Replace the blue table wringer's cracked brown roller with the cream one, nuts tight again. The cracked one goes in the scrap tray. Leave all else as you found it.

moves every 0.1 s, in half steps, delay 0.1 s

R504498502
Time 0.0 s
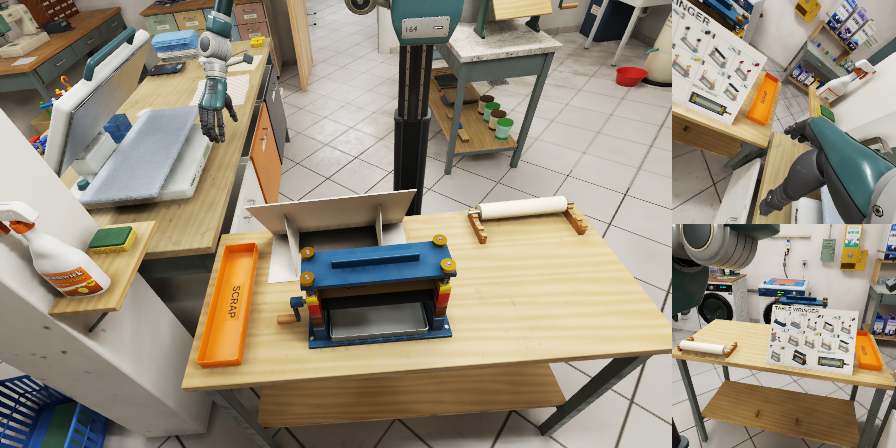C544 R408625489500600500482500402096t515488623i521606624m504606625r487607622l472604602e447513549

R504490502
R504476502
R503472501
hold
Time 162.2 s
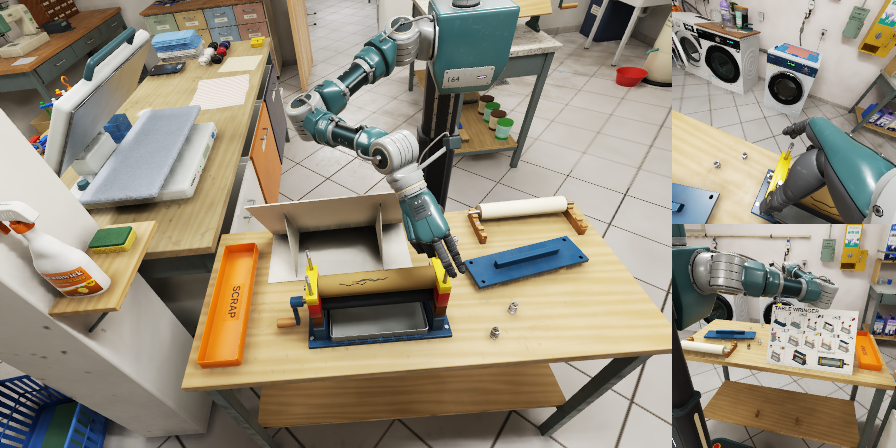C544 R544636365542591502504500400096t515488623i524603625m506607625r490541566l479539559e476605456

hold
R503500503500500500500
hold
hold
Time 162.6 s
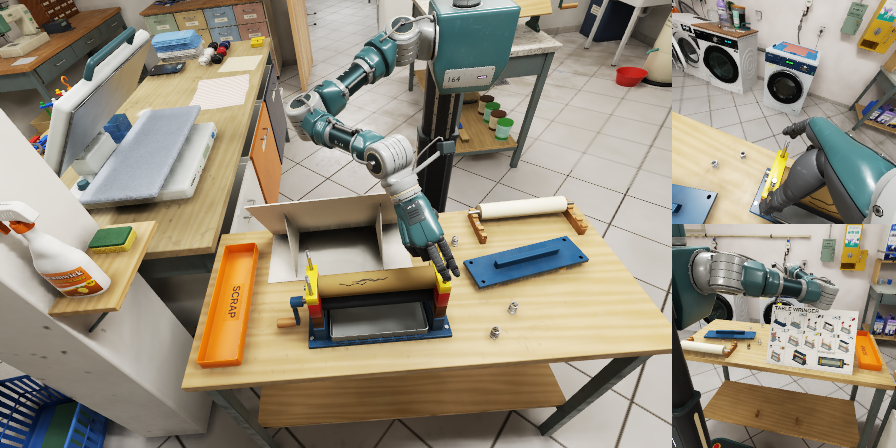C544 R542637364543590502504500400096t515488623i524603625m506607625r490541566l479539559e476605457

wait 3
R502498502m500499500
Ri497503499m499487501
Ri494503499m499457489
Ri493502499m500443464
Ri494501499m501458455
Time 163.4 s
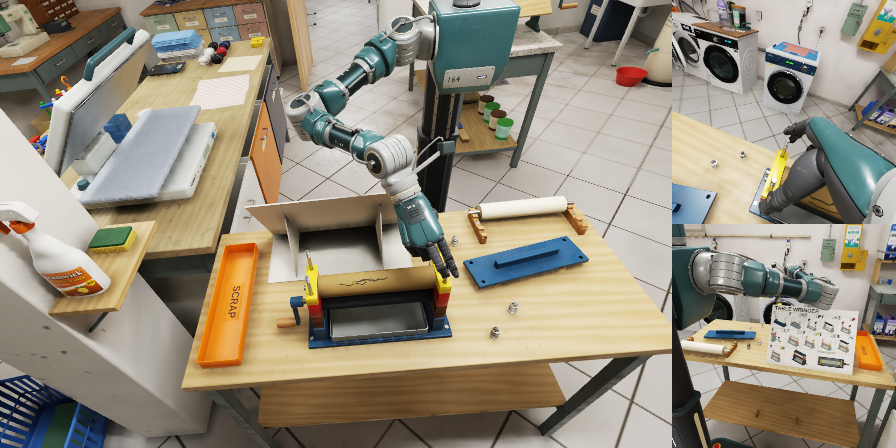C544 R542637364542591502504500400093t515488623i521605624m505587624r490541566l479539559e476605457

Ri497500500m502481467
hold
Rm500498493
Rm500500495
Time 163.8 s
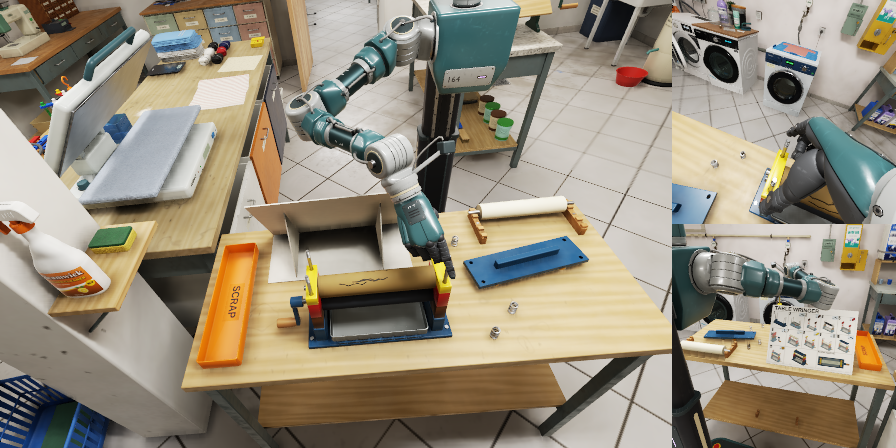C544 R542637365542591502504500400072t515488623i515605624m506544579r490541566l479539559e476605457

R502506502
R502522502
R502540502
R502552502
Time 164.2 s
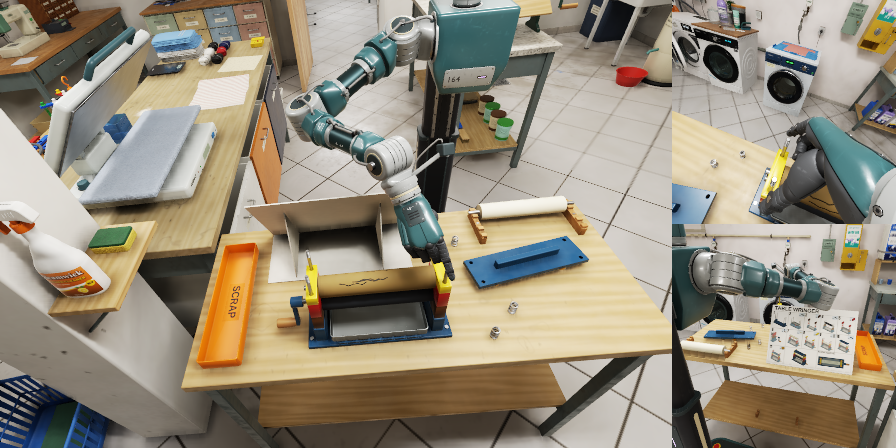C544 R542639364542591502504500400072t515488623i515605624m506544574r490541566l479539559e476606457

R502554502
R502550502
R500540502
R500530502
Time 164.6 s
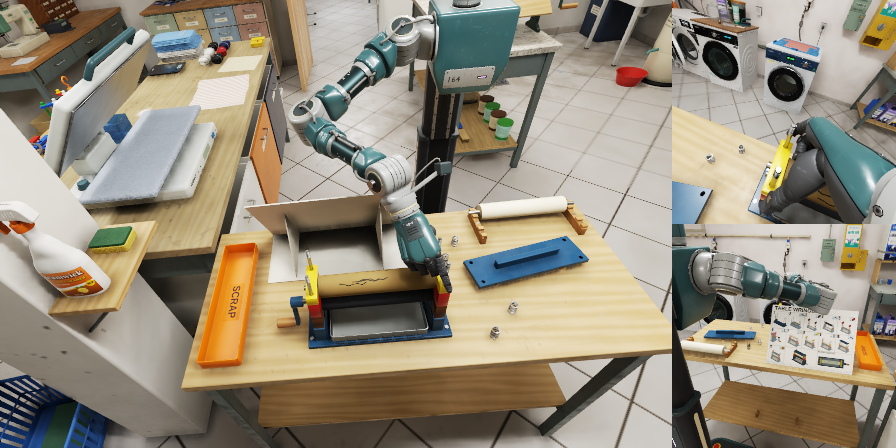C544 R542650364543590502504500400072t515488623i515605624m506544574r490541566l479539559e477610458

R500520502t500510502i500491502
hold
Rt500508501i500497501
Rt500504501i500494501
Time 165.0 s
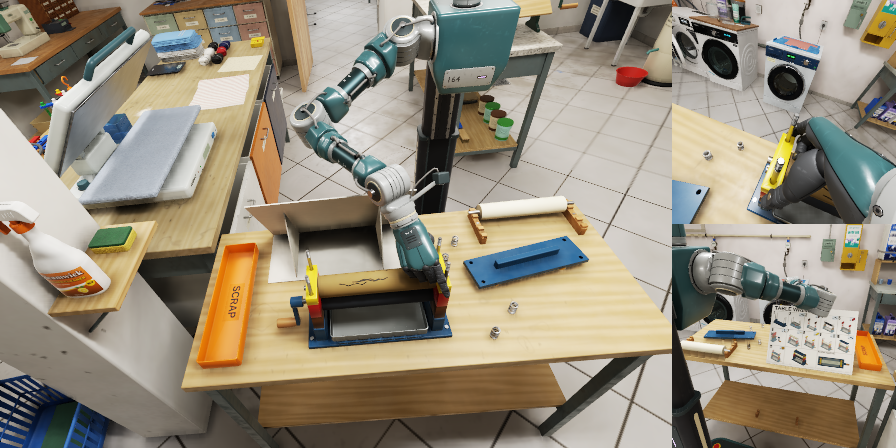C544 R542654364543590502504500400064t515493624i515601625m506544574r490541566l479539559e477612459

Rt500515503i500481503m500500498r500500497l500501498
Rt501527502i501470502m500500497l501500497
Rt501532501i501469501m500500497r500500497l501501497
R503498503m500500497r500500497l501501497
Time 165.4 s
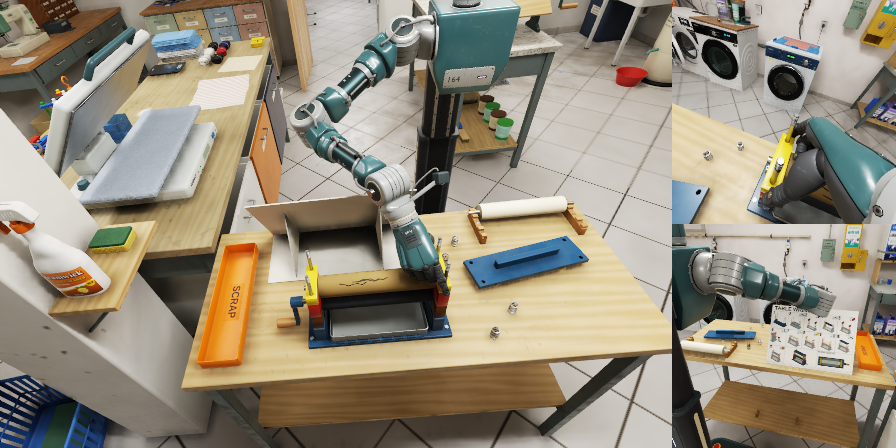C544 R542654364543591502504500400059t515496625i515597626m506544572r490541564l479539557e477612459

R503490503i501470501m500500497r500500497
R503472503m500500497r500500497l500500498
R502452502t501529501m500500497r500500497l500500498
R502436502
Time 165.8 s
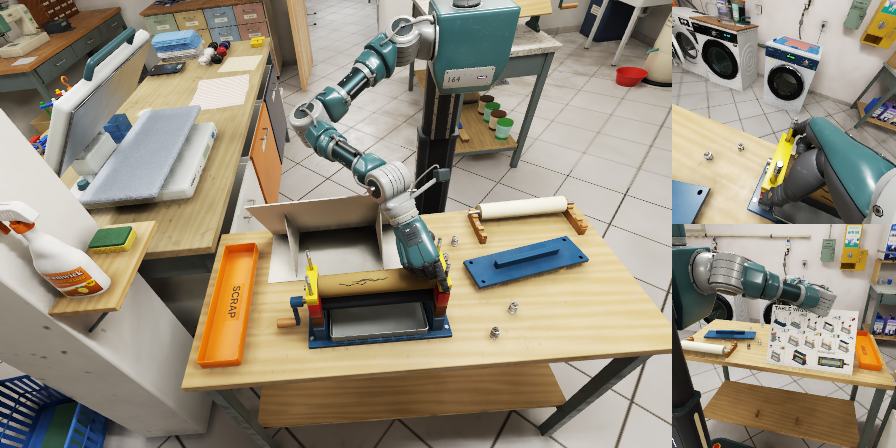C544 R542651364542591502504500400058t515497625i515597626m506544568r490541560l479540554e477611459

R503430503m500500497r500501497l500501498e496470491
R504428501e496468491
R502430502m500500497
R503432503m500501498r499501499l500501499
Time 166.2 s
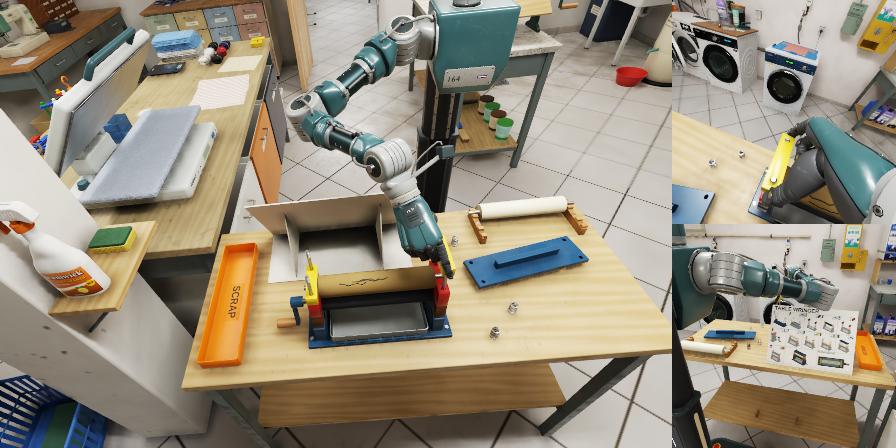C544 R542638364542591502504500400059t515497625i515597626m506544565r490542557l479541552e476606457

R511440504
R531456503500502500500
R564476502500504500500
R599490502500506500500
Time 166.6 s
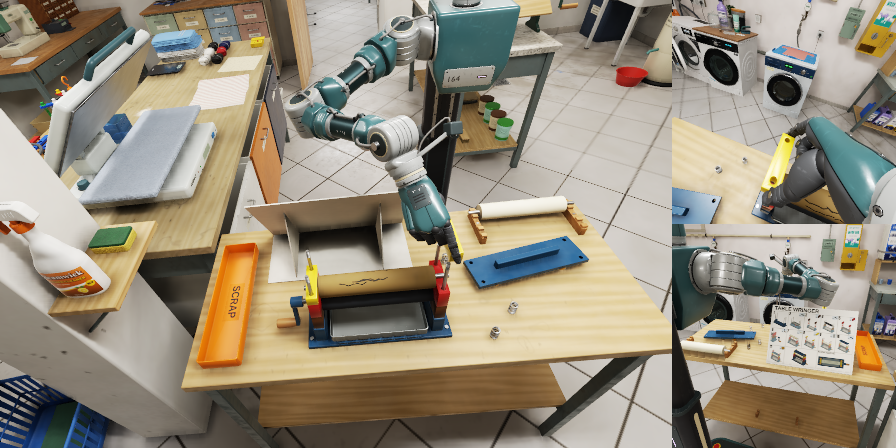C544 R544628364543590502503500400059t515497625i515597626m506545563r490542556l478542551e476602455

R622500505500506502500
R632502505500508500500e564504440
R630506505498508500500
R624518505498510500500
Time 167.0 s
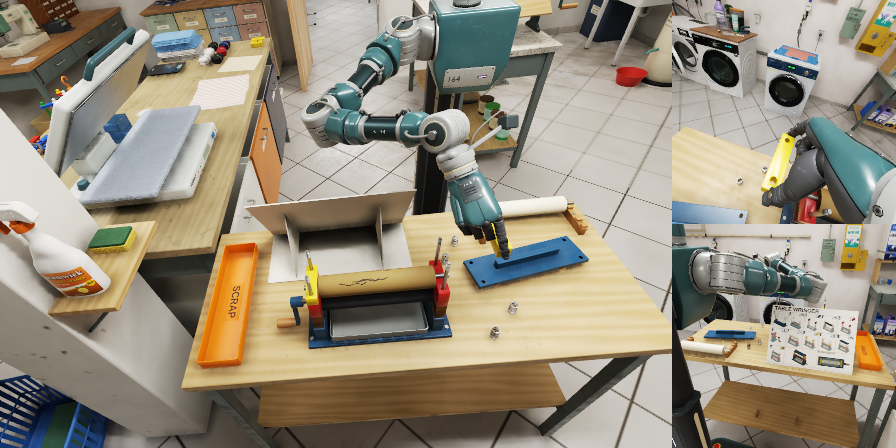C544 R566627364542591500499501400059t515497625i515597626m506545563r490542556l478542551e487603445

R618534504500508500500
R612550505500508500500
R606564505500508500500
R597578505498510500500e578540480
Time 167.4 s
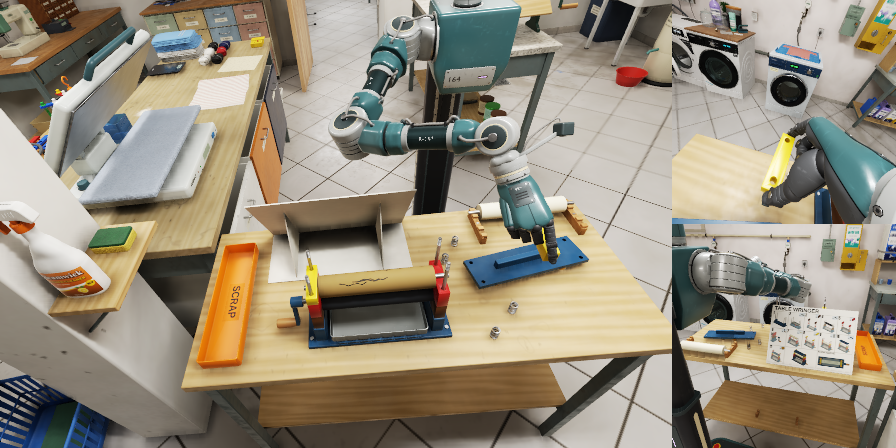C544 R590633364542591498493501400059t515497625i515597626m506545563r490542556l478542551e503608435

R591588504498508500500e577542487
R587598505500508500500e578546493
R587602505500508500500e582550500
R587602505498508498500e585550505
